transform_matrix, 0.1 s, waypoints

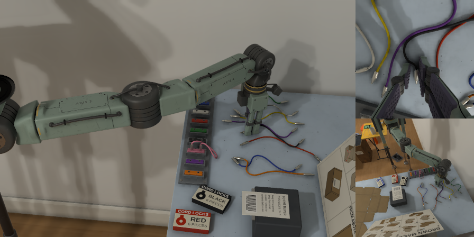R 916 159 18, 0 0 -100, 18 -98 1, 15. Base. Camera 574 -969 1015, 8 76 -64, 99 -10 0
matrix: 0.983 0.183 0.001 0.916 0.183 -0.983 -0.005 0.159 0.000 0.005 -1.000 0.018; gripper: 0.015
base: 0.000 0.000 0.000

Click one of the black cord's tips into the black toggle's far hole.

matrix: 0.983 0.181 0.003 0.917 0.181 -0.983 -0.006 0.155 0.002 0.006 -1.000 0.017
